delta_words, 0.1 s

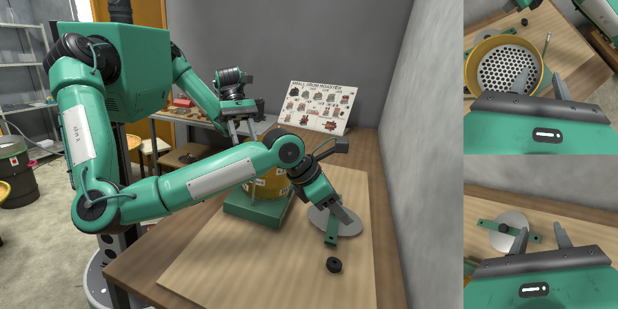R 253 329 444, 71 71 -2, -3 1 -100, 50. L 44 244 649, 25 72 -65, -94 2 -34, 48. Base. Camera 467, 1 41 91, 100 -3 0

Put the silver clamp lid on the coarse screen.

R right 16 down 3 away 46 ccw 12 tipleft 1 L right 4 up 23 away 36 ccw 2 B500500500
